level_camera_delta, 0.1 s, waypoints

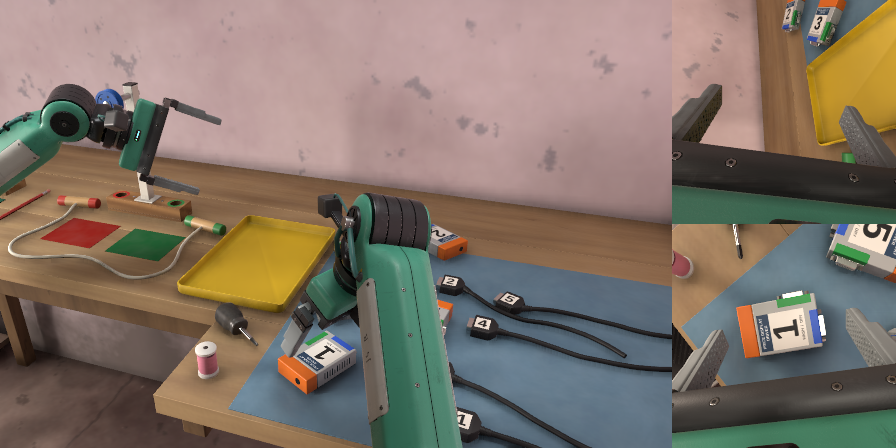R -12 471 621, -32 88 36, 74 -1 68, 110. L -220 345 917, 89 41 22, -32 89 -33, 110. Camera 544, 0 46 89, 100 0 0

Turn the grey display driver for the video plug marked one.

R500512498500500500500 L501499499512505503500
